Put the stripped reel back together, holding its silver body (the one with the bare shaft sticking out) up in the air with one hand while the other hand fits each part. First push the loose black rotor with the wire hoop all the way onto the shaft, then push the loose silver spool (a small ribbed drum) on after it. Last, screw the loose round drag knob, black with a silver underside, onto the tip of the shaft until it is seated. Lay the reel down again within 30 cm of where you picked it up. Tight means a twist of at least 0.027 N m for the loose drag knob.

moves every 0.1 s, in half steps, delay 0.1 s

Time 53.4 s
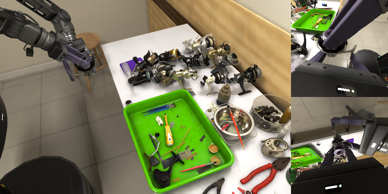C546 R433623424553579532459492591042e380521335 L426641422534563430406515468087e353535442

R499510498
R499512498
R499512498
R499512498
hold
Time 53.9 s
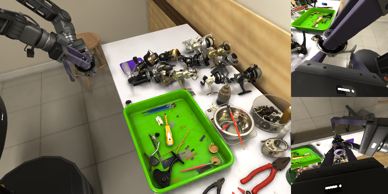C546 R433624424553578532459492591042e380521335 L426641422533564431406514468087e354535442

hold
R498504497
R498500497
R498498497
R498496497
hold
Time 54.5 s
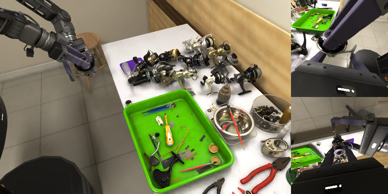C546 R433623424553579531459492591042e380521335 L426641421534563430406515468087e353535442

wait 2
R497500499500500500510
R497500499500500500507
hold
R498500497
hold
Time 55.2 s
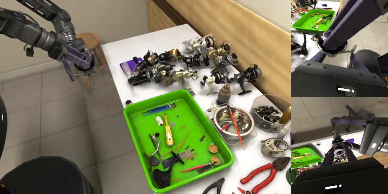C546 R433623424553579531459492591044e380521335 L426641422534563430406515468087e353535442

hold
hold
hold
R499474496
R500450493502498499500
R507444488502486499500
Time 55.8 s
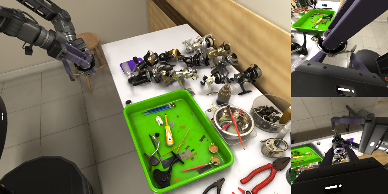C546 R433618423553578532458492590049e380519332 L426640422534563430406515468087e353535442

R517452486499476503500
R536468479498472508500
R551484471497472517500
R567504463494486528500
R581522459489506538500
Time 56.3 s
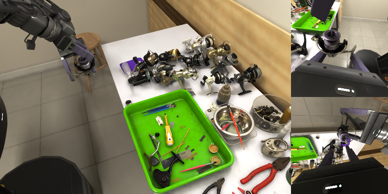C546 R445611417536585539442487580049e394519317 L426640421534563430406515468087e353535442

R588538452482532545500
R586546448475554550500
R578554451474560544500
R570562457473556535500
R552570466476544525500
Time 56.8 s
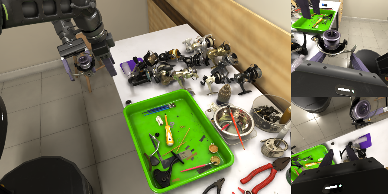C546 R465623406510599513483489598049e411536326 L427641422534563430406515468087e353534442

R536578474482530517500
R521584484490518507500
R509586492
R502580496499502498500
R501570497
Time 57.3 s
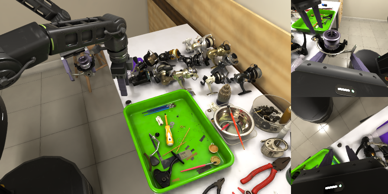C546 R472649401499600499504501600049e419562339 L426640421534563430406515468087e353534442

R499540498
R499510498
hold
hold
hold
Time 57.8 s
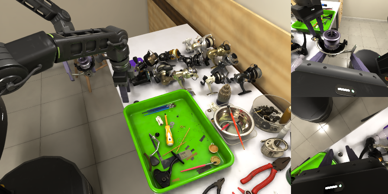C546 R472654401500600499504501600049e419564339 L426640422534563430406515468087e353534442

hold
R503488483502526499486
R508478468502554499500
R513478470503564498500
R518484481502566496500
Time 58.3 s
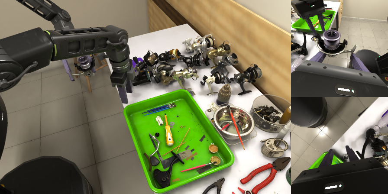C546 R474651397501600501530499595046e419560337 L426640421534563430406515468087e353535442

R523490492504568495500
R527496501506566494500
R533500507506564494500
R535506510506560494500
R534514508506552494500
